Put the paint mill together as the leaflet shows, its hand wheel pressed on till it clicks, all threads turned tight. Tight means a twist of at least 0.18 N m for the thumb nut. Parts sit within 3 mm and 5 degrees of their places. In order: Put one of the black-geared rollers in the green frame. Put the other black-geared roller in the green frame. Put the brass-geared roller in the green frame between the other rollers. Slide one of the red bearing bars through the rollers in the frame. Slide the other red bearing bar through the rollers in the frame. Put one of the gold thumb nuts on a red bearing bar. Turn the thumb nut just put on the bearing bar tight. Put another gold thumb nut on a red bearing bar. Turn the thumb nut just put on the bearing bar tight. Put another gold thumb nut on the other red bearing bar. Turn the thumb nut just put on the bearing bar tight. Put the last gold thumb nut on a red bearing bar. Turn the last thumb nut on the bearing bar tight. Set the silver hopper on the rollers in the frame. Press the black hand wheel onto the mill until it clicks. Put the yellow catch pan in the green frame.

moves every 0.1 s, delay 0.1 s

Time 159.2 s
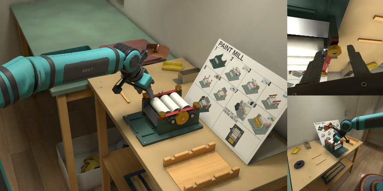C534 R501691531528588539417501556045

R498500500489449505500
R497499499488442504500
R497499499486435502500
R497499498485431500500
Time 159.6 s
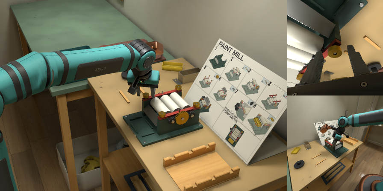C534 R500691531503593536400502504045

R498499498484429497500
R499499497484428494500
R499499497485428491500
R499499497487427488500
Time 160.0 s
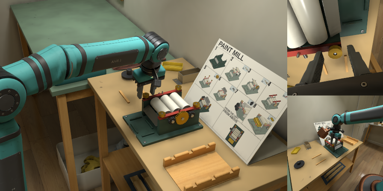C534 R500692531489597519418502443045

R500498497490427486500
R500498497493427485500
R500498498496427488500
R500498499498428492500
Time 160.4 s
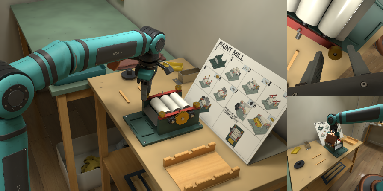C534 R500692530497600502490501400045

R500498499499434496500
R500499499500442498460
R500499499500459500460
R499499499500476500460
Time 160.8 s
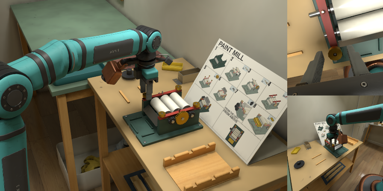C534 R500692530500600500547500412033

R499498499499489500490
R499498499500498500490
R499499499500517500490
R499499499500541500500
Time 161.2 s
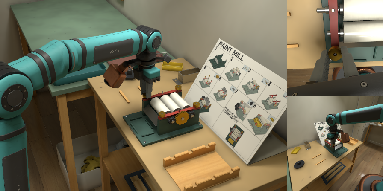C534 R500692530500600500559500419023

R499499499500561500500
R499499499500572500500
R499499499500575500500
R499499499500577500500
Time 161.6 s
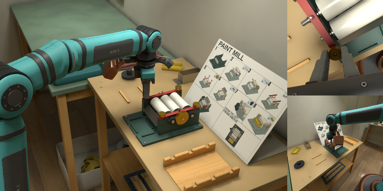C534 R500692530500600500494500400023

R499499499500577500500
R499499499500578500500
R499499499500578500500
R499499499500578500500
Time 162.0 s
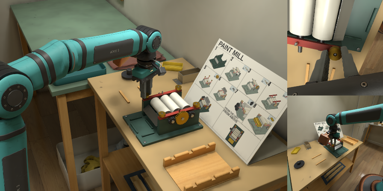C534 R500692530500600500431500428023

R499499499500578500500
R499499499500577500500
R499499500500577499500
R499499500500577499500
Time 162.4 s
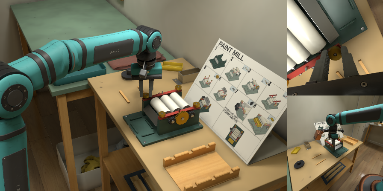C534 R500692530500600500400500500023

R500499500500578499500
R500499500500578499500
R500499499500578499500
R500500499500578499500
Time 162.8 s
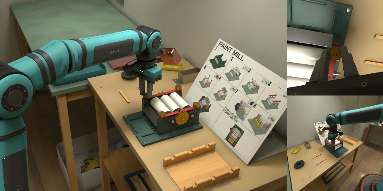C534 R500692530500600500439500579023

R500500499500578499500
R500500499500578499500
R500500499500578500500
R500500499500578500500
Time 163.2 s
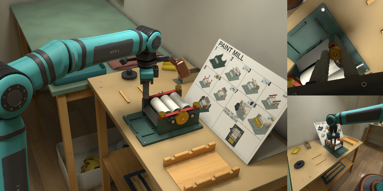C534 R500692530500600500505500600023

R500500499500578500500
R500500499500578500500
R500500499499577500500
R500500499499577500500
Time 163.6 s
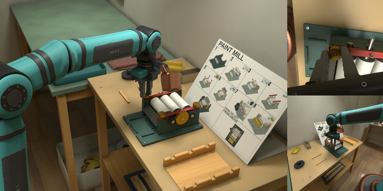C534 R500692530500600501576500565023

R500500499500577500500
R500500499500578500500
R500500499500571500500
R500500499500551500500
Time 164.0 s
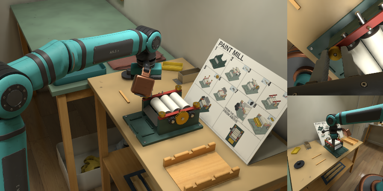C534 R500692530500600500598500480023

R499500499500529500500
hold
hold
hold
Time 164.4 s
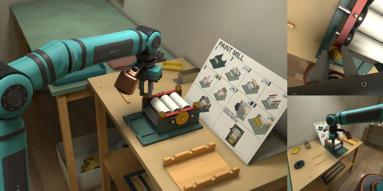C534 R500692530500600500590500457023

hold
R499500499500500500512
hold
hold
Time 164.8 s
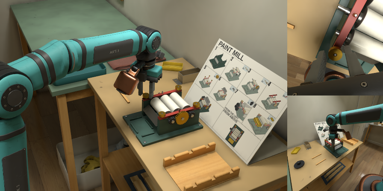C534 R500692530500600500590500456035

R500498498
R500498498500493500505
R500498498500473500500
R499498499500451500505
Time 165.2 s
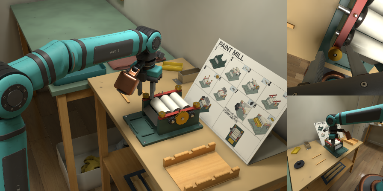C534 R500692530500600500591500458040

R499499499500434500500
R499499499500426500505
R499499499500423500500
R499498499500422500500
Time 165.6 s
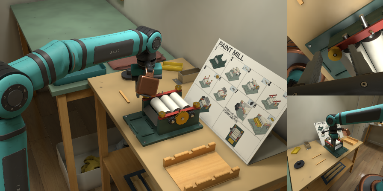C534 R500692530500600500595500531050

R499498499500422500500
R499498499500422499500
R500499499501422499500
R500499499501422500503
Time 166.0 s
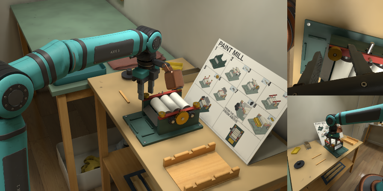C534 R500692530500600499542501591050

R500499499501422500500
R499498499500422500500
R499498499500422500500
R499498498500422500500
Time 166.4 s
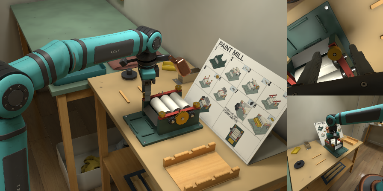C534 R500692530500600500473500596053

R499499498501422500500
R499499498501422500500
R499499499501422500500
R499498499500422500500
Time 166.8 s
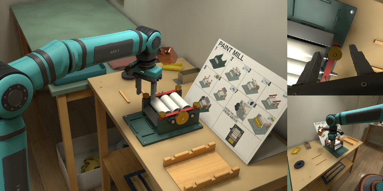C534 R500692530500600500407500537053

R500498499500422500500
R500498499500422500500
R500499499500422501500
R499499499500425501500
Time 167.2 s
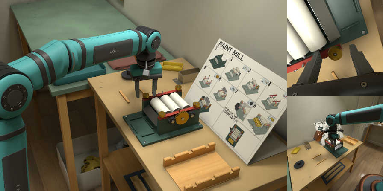C534 R500692530501600500409501458053

R499499499500433501500
R499499499500447500460
R499498499500466500460
R499498499500482500460
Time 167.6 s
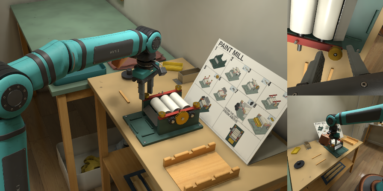C534 R500692530500600500447500415032

R500498499500493500490
R500498499500504500490
R500498499500527500490
R500499499500549500500
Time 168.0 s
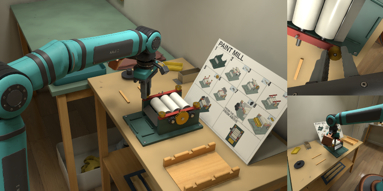C534 R500692530500600500454500411023

R500499499500567500500
R500499499500575500500
R500499499500578500500
R500499499500578500500
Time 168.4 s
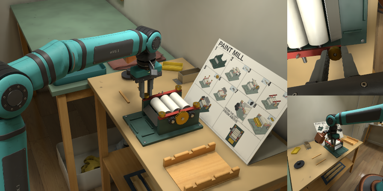C534 R500692530500600500410500457023

R500499499500578500500
R499499499500578500500
R499499499500578500500
R499499499500578499500
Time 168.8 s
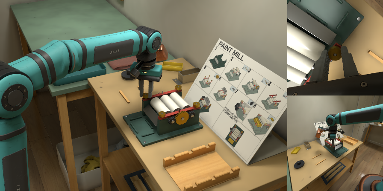C534 R500692530500600500407500536023

R499499499500578499500
R499499499500578499500
R499499499500578500500
R499499499500578500500
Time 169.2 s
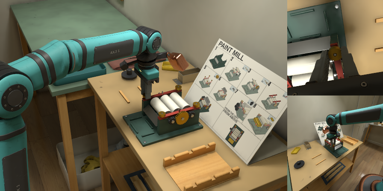C534 R500692530500600500462500593023

R499499499500578500500
R499499499500578500500
R499499499500578500500
R499499499500578500500
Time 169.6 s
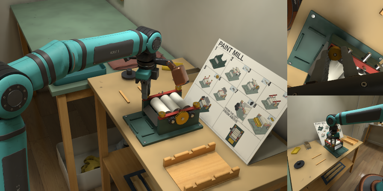C534 R500692530500600500541500591023

R499499499500579500500
R499499499500579500500
R499499499500579500500
R499499499500578500500
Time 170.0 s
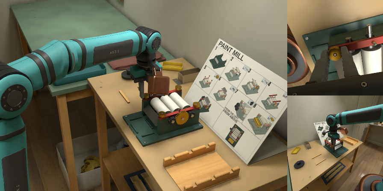C534 R500692530500600500598500522023

R499499499500573500500
R500499499500553500500
R500499499500531500500
hold
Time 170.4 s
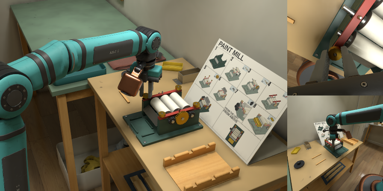C534 R500692530500600500593500463023

hold
hold
hold
R500499500500500500512
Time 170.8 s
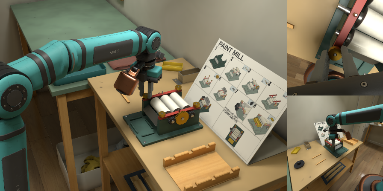C534 R500692530500600500590500456023

hold
hold
R499498499
R499498498500495500505
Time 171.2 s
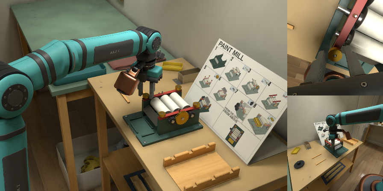C534 R500693530500600500590500456035

R499498498500475500500
R499498498500453500505
R499498499500435500500
R499498499500426500505
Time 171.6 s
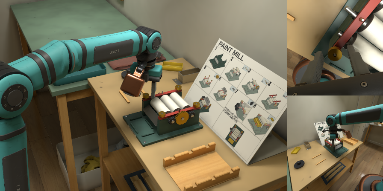C534 R500692530500600500598500481045

R499498499500423500500
R499498499500422500500
R499498499500422500500
R499499499500422500500
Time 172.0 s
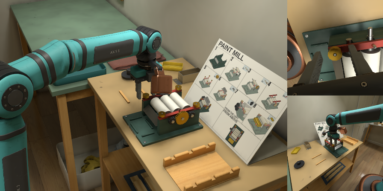C534 R500692530500600500582500557050

R499499499500422500500
R499499499501422500503
R500498499501422500500
R500498499501422500500
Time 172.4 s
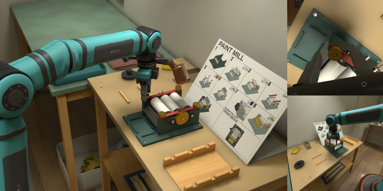C534 R500692530500600499515501599053

R500498499501422500500
R499499499501422500500
R499499499501422500500
R499499498501422500500
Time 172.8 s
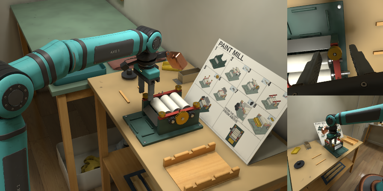C534 R500692530500600500431500572053

R499498498500422500500
R499498498500422500500
R499498499500422500500
R500499499500422500500
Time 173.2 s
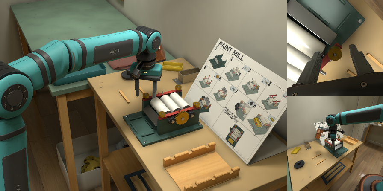C534 R500692530500600499400500509053

R500499499500422500500
R500499499500425501500
R499499499500433501500
R499498499500446501460
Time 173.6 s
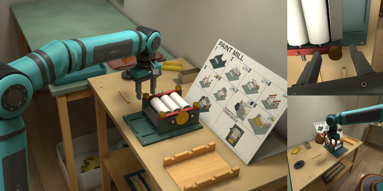C534 R500692530500600500430500428053

R499498499500464500460
R499498499500481500460
hold
R500499499500503500500
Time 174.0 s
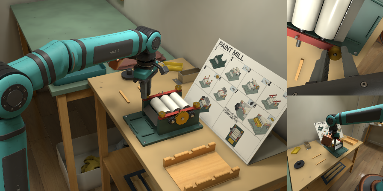C534 R500692530500600500455500411023

R500499499500524500500
R500499499500547500500
R500499499500565500500
R500499499500574500500
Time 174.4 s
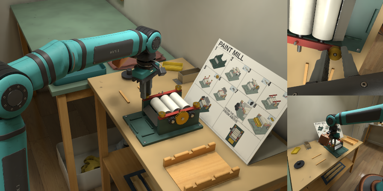C534 R500692530500600500427500431023

R500499499500577500500
R500499499500578500500
R500499499500578499500
R499499499500578499500
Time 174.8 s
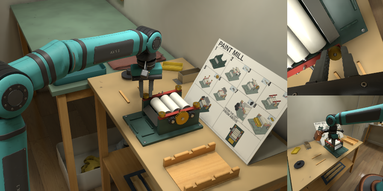C534 R500692530500600500400500495023

R499499499500578499500
R499499499500578499500
R499499499500578499500
R499499499500578499500
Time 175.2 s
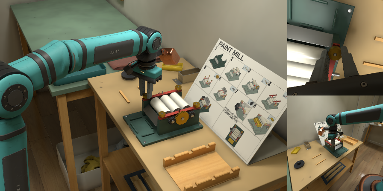C534 R500692530500600500428500569023

R499499499500578499500
R499499499500578500500
R499499499500578500500
R499499499500578500500
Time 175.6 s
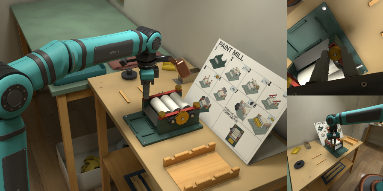C534 R500692530500600500510500599023

R499499499500578500500
R499499499500578500500
R499499499500578500500
R499499499500579500500
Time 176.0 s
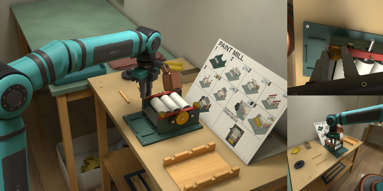C534 R500692530500600500573500568023

R499499499500579500500
R499499499500578500500
R499499499500574500500
R500499499500555500500
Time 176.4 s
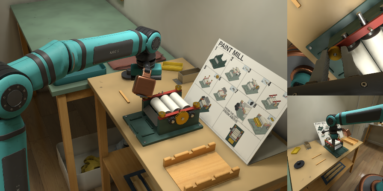C534 R500692530501600500599499484023

R500499499500534500500
hold
hold
hold
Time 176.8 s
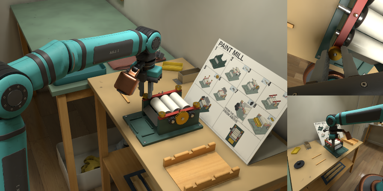C534 R500692530500600500590499457023

hold
R499499499500500500512
hold
hold
